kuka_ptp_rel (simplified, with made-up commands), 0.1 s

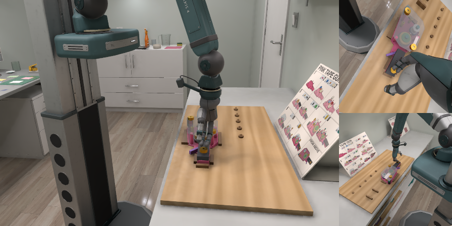R joints 9 60 99 21 -102, 517 -108 103, 3 -60 -80, -4 80 -60, 53, tips 15 13 125, 24 80 126, 6 81 125. Torso joints 836. Base. Camera 771 -843 493, -41 84 -36, 90 43 -3

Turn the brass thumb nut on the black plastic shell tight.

PTP_REL {A1 -0.11, A2 -0.36, A3 1.02, A4 -0.68, A5 -12.66}
GRIP(53.0)
